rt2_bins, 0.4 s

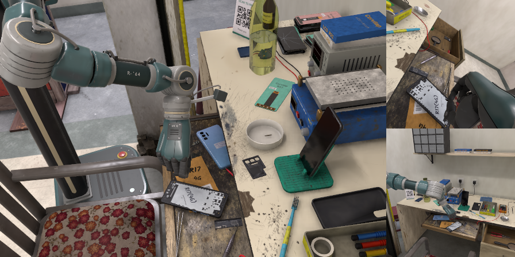R 280 -573 89, 3 -4 -100, -49 -87 2, 0, tips 17 38 106, 19 53 108, 6 44 69, -10 41 60, -21 40 55. Camera 165 -1154 772, 18 71 -68, 94 -32 -9

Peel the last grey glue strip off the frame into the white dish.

0 169 137 138 128 129 150 255 128 128 128 128 128 128 128 128 128 128 128 128 128 128 128
